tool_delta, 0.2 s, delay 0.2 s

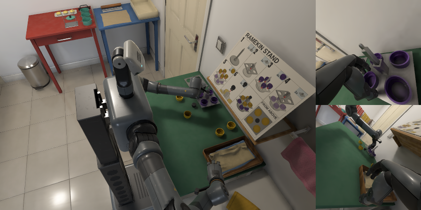R 260 1052 411, 14 96 23, 10 -25 96, 58, tips 17 10 124, 27 84 125, 6 84 124, -16 84 121. L 290 1093 1018, 0 100 2, -49 2 -87, 57, tips 17 -10 124, 27 -84 125, 6 -83 124, -16 -83 121. Base. Camera 1148, -1 77 64, 100 1 0

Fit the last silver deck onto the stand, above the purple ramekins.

R500500500500500500501t500500500i500500500m500500500r500500500 L500500490500500500504t500502500i500498500m500498500r499498500 B500500500
